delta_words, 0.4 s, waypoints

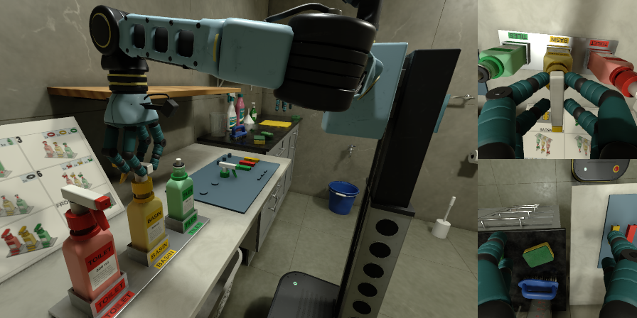R 237 121 1151, 0 100 0, -43 0 -90, 112, tips 19 -66 131, 19 66 131, -19 66 131, -19 -66 131. L -186 159 391, 0 100 0, -33 0 -94, 14, tips 19 15 131, 19 -16 131, -19 -16 131, -19 16 131. Base. Camera 376, 1 34 94, 100 -4 0

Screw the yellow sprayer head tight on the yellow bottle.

R right 0 tipaway 0 L right 0 close 14t500475488i500534480m500534480r500466480
